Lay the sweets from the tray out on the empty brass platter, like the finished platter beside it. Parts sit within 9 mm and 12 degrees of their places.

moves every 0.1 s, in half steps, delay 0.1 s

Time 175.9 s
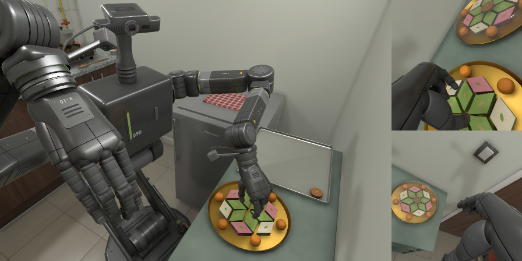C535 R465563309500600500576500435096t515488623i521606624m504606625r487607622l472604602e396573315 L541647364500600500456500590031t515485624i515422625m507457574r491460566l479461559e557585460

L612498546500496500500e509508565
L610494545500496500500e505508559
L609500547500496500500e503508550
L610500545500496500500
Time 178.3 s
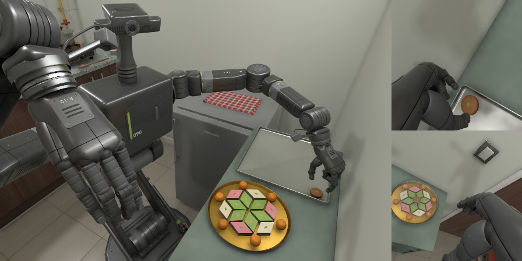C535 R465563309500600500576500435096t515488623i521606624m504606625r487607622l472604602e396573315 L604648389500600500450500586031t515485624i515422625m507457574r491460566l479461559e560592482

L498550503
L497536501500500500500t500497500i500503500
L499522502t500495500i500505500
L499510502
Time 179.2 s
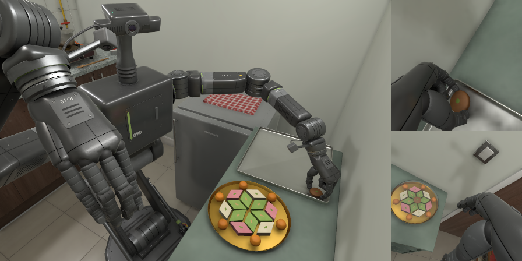C535 R465563309500600500576500435096t515488623i521606624m504606625r487607622l472604602e396573315 L604658389500600500449500586022t515479624i515428625m507457574r491460566l479461559e560597481

L497488501t501495499i501505499m500500497r499500497l500500498
L497472501t501497499i501507499
L494456499t500495499m500500497l501500497
L485448498500502500500m500500497r500500497e499472502
L466456492m500500497l501499498
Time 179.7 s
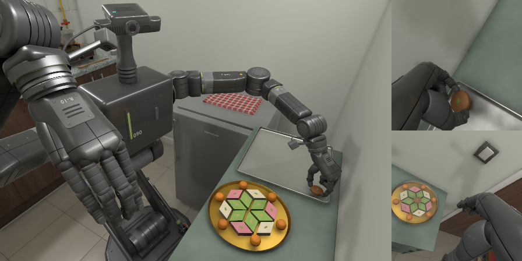C535 R465563309500600500576500435096t515488623i521606624m504606625r487607622l472604602e396573315 L603653389500600500449500586021t515479624i515429625m507457571r490460563l479461557e560595481

L438470483500504500500m500500497r500500497l500500498
L416486474500504500500m500500497r500499498l500499498
L398494469500506500500
L388498465500506500500
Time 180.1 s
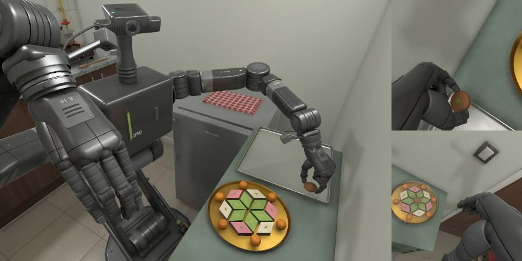C535 R465563309500600500576500435096t515488623i521606624m504606625r487607622l472604602e396573315 L592647386500600500451500587021t515479624i515429625m507457567r490460560l479460555e560590482

L384498465e500486477
L384498465500504500500e498482467
L386498466500506500500e498484467
L384498465499506502500e497486457
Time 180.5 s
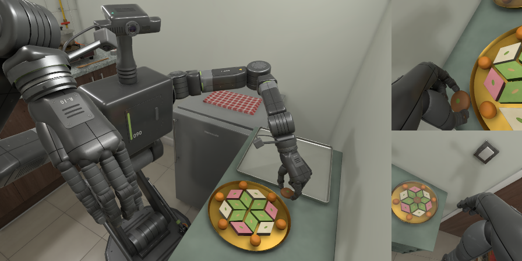C535 R465563309500600500576500435096t515488623i521606624m504606625r487607622l472604602e396574315 L570647378501600501454500589021t515479624i515429625m507457566r490459560l479459554e560588479

L386500466499504502500
L396500468499504502500
L411508474500504500500
L440508484500504500500
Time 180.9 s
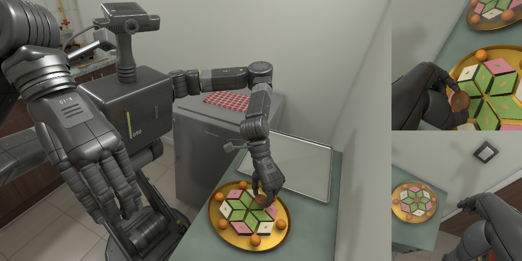C535 R465563309500600500576500435096t515488623i521606624m504606625r487607622l472604602e396573315 L547647371500600500457500590021t515479624i515429625m507457566r490459560l479459554e559586469

L472504496
L495498501
hold
hold
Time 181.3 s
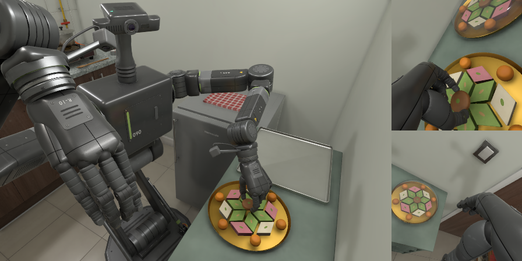C535 R465563309500600500576500435096t515488623i521606624m504606625r487607622l472604602e396573315 L539649369500600500459500591021t515479624i515429625m507457566r490459560l479459554e558586464

hold
L499498502
L501504503
L503514502
L506520501
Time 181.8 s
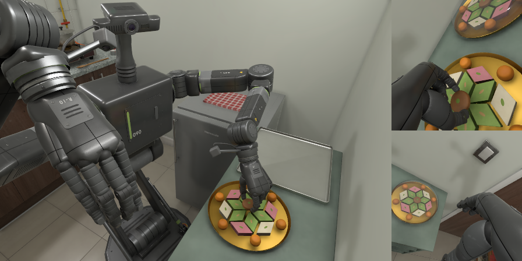C535 R465563309500600500576500435096t515488623i521606624m504606625r487607622l472604602e396573315 L539649369500600500459500591021t515479624i515429625m507457566r490459560l479459554e558587464

L503522502
L501516503t501497500i500502500e501502498
L501508503t500501500i500501500
L499502502i500499500
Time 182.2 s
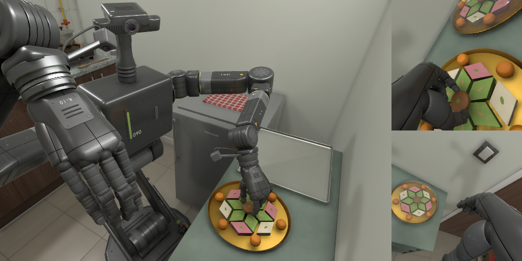C535 R465563309500600500576500435096t515488623i521606624m504606625r487607622l472604602e396573315 L540654369500600500459500591021t515479624i515429625m507457566r490459560l479459554e559589464

Lt500502500i500498500
Lt500502500i500497500
Lt500503500i500497500
Lt500504500i500496500m500500503r500500502l500500502
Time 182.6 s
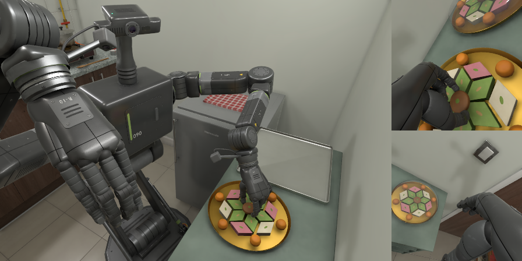C535 R465563309500600500576500435096t515488623i521606624m504606625r487607622l472604602e396574315 L540654369500600500459500591025t515481624i515426625m507457566r490459560l479459554e559589463

Li500496500m500500505r500501503
Lm500500506r500502503
Lm500500505r500501503l500500502
L501496505t500501500
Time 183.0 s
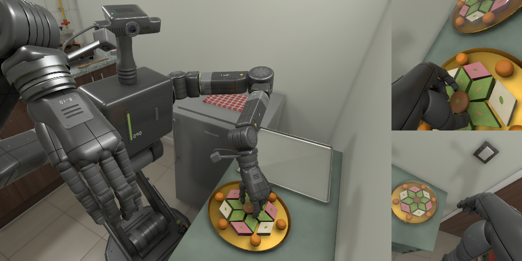C535 R465563309500600500576500435096t515488623i521606624m504606625r487607622l472604602e396574315 L540654368500600500459500591030t515484624i515422625m507457572r490460563l478459556e559589463

Lr500500502l500500502
L501498503r500500502
Ll500501501
Lr500499501l501502502
L499494502
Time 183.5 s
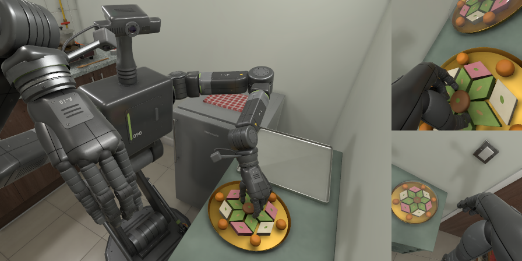C535 R465563309500600500576500435096t515488623i521606624m504606625r487607622l472604602e396574315 L540654369500600500459500591031t515485624i515422625m507457574r490460566l478460558e559589464

L499480502
L500464504t500503500i500497500m499500501
L501452510500498500500t500505500i500495500
L502448517500496500500
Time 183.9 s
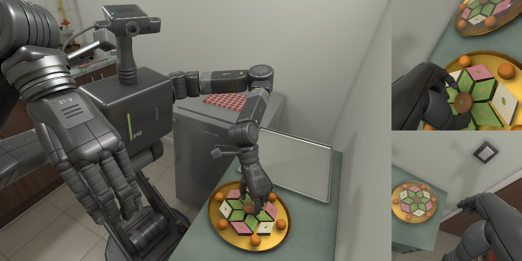C535 R465563309500600500576500435096t515488623i521606624m504606625r487607622l472604602e396574315 L540650369500600500459500591033t515486624i515420625m506457574r490460566l479461560e558587464

L503436534500494500500
L506428554500492500500e497460556
L508420570500492500500
L510422579502490501500
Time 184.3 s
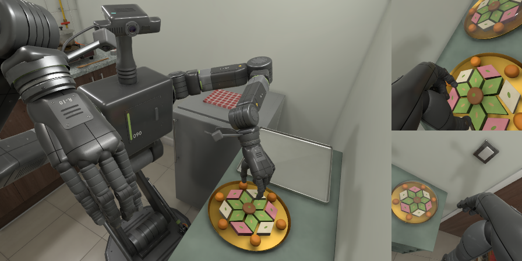C535 R465563309500600500576500435096t515488623i521606624m504606625r487607622l472604602e396574315 L541636377500600500455500589038t515490624i515417625m506457574r490460566l479461560e558581471

L510430582502490501500
L510438579500492500500
L507462569500494500500
L506484554502494501500
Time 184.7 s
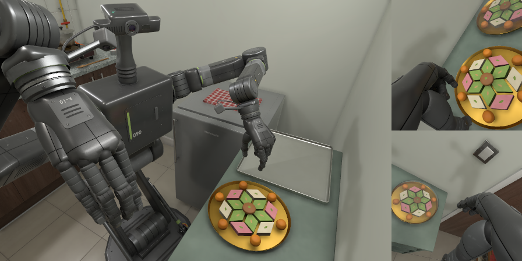C535 R465563309500600500576500435096t515488623i521606624m504606625r487607622l472604602e396573315 L543623392500600499449501586038t515490624i515417625m506457574r490460566l479461560e556576487

L504498530
hold
L499500502
hold
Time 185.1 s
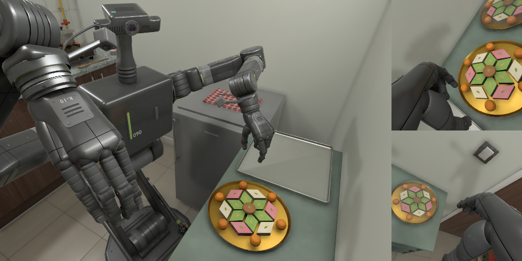C535 R465563309500600500576500435096t515488623i521606624m504606625r487607622l472604602e396573315 L544623398500600500447499585038t515490624i515417625m506457574r490460566l479461560e555577494

hold
hold
hold
hold
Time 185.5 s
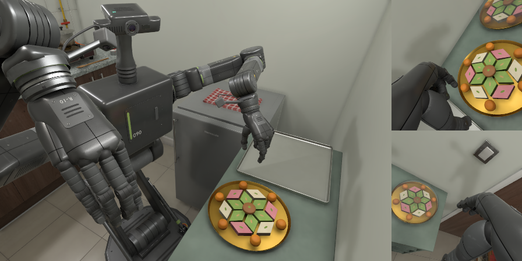C535 R465563309500600500576500435096t515488623i521606624m504606625r487607622l472604602e396573315 L544623398500600501447499585038t515490624i515417625m506457574r490460566l479461560e555577494

hold
hold
hold
hold
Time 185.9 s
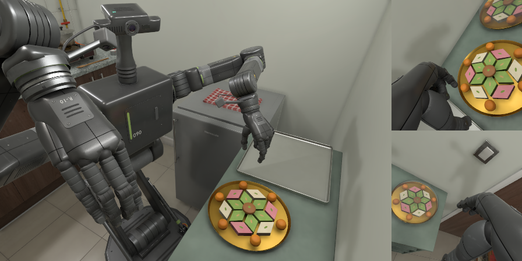C535 R465563309500600500576500435096t515488623i521606624m504606625r487607622l472604602e396573315 L544623398500600501447499585038t515490624i515417625m506457574r490460566l479461560e555577494

done
